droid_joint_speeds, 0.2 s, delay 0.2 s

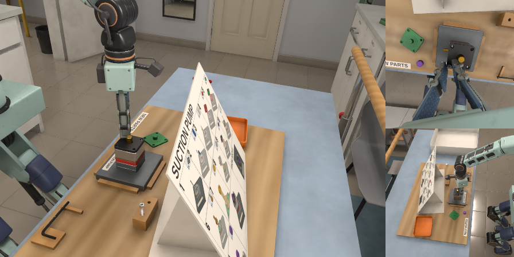R joints -22 16 -24 112 8 53 152, 457 17 129, 0 1 -100, 38 -92 0, 14. Torso joints 279. Base. Camera 778 -587 569, -20 82 -54, 96 27 6

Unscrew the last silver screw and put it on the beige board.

[0.28, -0.04, 0.30, 0.03, -0.08, -0.05, -1.73, 1.00, 0.000, 0.000, 0.000, 0.00]
